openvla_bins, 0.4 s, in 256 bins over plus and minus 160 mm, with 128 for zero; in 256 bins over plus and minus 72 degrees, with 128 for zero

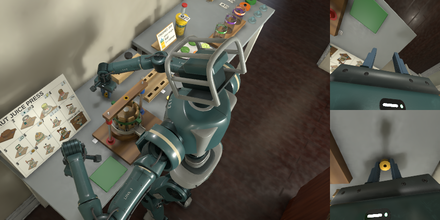R -329 -87 1684, -10 55 83, -90 -41 17, 27. L -351 251 1219, -12 55 82, -21 80 -57, 46. Base. Camera 1395, 11 -56 -82

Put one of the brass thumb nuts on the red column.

141 122 57 128 128 128 44 128 128 128 128 128 128 108 128 128 128
